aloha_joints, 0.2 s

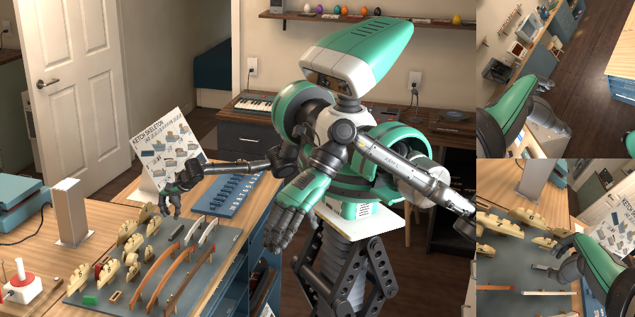R joints -14 32 11 113 0 -86 65, 364 -462 108, -1 0 -100, 45 -89 0, 28, tips 15 25 124, 24 68 125, 6 69 125, -10 40 66, -21 39 59. L joints 50 88 -16 128 83 -93 46, 370 335 486, -1 0 -100, -99 -16 1, 96, tips 15 12 123, 21 -106 124, 4 -106 125, -12 -107 122, -28 -104 102. Torso joints 444. Base. Camera 864 1127 1074, -39 -82 -42, -90 43 -1
[0.878, 1.538, -0.272, 2.231, 1.450, -1.630, 0.796, 1.00, 0.015, 0.012, 0.123, 0.021, -0.106, 0.124, 0.004, -0.106, 0.125, -0.012, -0.107, 0.122, -0.028, -0.104, 0.102, -0.250, 0.553, 0.188, 1.980, -0.003, -1.499, 1.133, 0.29, 0.015, 0.025, 0.124, 0.024, 0.068, 0.125, 0.006, 0.069, 0.125, -0.010, 0.040, 0.066, -0.021, 0.039, 0.059, 0.444, 0.000, 0.000, 0.000]

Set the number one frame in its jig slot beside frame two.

[0.878, 1.538, -0.272, 2.231, 1.450, -1.630, 0.796, 1.00, 0.015, 0.012, 0.123, 0.021, -0.106, 0.124, 0.004, -0.106, 0.125, -0.012, -0.107, 0.122, -0.028, -0.104, 0.102, -0.107, 0.549, 0.058, 1.905, -0.004, -1.477, 1.081, 0.29, 0.015, 0.025, 0.124, 0.024, 0.067, 0.125, 0.006, 0.069, 0.125, -0.010, 0.040, 0.066, -0.021, 0.039, 0.059, 0.444, 0.000, 0.000, 0.000]
